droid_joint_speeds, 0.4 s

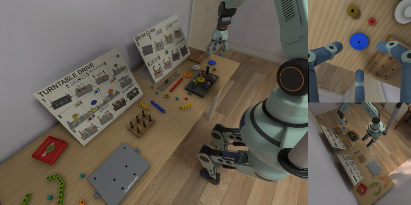R joints 42 32 99 11 42 -45, 357 -347 818, 0 0 -100, 100 -9 0, 65, tips 0 -41 147, 35 21 147, -35 20 147. Torso joints 193. Base. Camera 108 572 1355, 44 -48 -76, -79 -62 -6

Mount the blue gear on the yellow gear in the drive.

[0.00, 0.10, -0.02, 0.02, -0.07, 0.41, 0.54, 0.000, 0.000, 0.000, 0.000, 0.000, 0.000, 0.000, 0.000, 0.000, 0.000, 0.000, 0.000, 0.000]
